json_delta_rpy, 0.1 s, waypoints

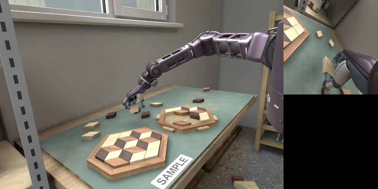R 578 -264 71, 0 0 -100, 92 38 1, 20, tips 14 16 90, 14 62 91, 5 36 55, -8 34 50, -18 33 45. Base. Camera 250 470 359, 35 -90 -26, -93 -35 -5

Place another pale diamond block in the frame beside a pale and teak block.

{"arm": {"position": {"x": -76.5, "y": -37.2, "z": 0.6}, "rotation": {"roll": 0.2, "pitch": 0.1, "yaw": -5.9}, "grip": 0.07, "thumb": {"thumb_x": 0.4, "thumb_y": 7.1, "thumb_z": -2.0}, "index": {"index_x": 1.1, "index_y": -7.1, "index_z": -2.3}, "middle": {"middle_x": 0.0, "middle_y": 0.5, "middle_z": -1.1}, "ring": {"ring_x": -0.5, "ring_y": 0.5, "ring_z": -1.5}, "little": {"little_x": 0.0, "little_y": 1.0, "little_z": -1.3}}}
